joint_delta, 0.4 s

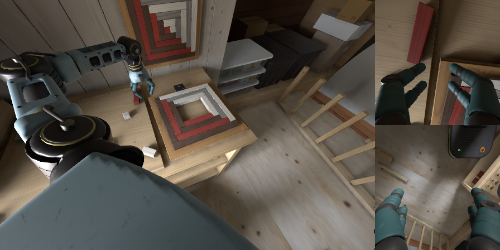R joints 116 98 -97 135 101 -105 -51, 310 -350 210, 0 0 -100, 0 100 0, 112, tips 19 -66 131, 19 66 131, -19 66 131, -19 -66 131. L joints 71 91 -79 88 -89 82 -25, 394 552 83, 0 0 -100, 93 -38 0, 40, tips 18 28 131, 19 -28 131, -19 -28 131, -19 28 131. Torso joints 603. Base. Head 38 55. Camera 108 45 552, 45 35 -82, 61 -79 0

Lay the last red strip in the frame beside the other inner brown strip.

Rt500500500i500500500m500500500r500500500 L488493506376514498214501t500500500i500500500m500500500r500500500 E499500
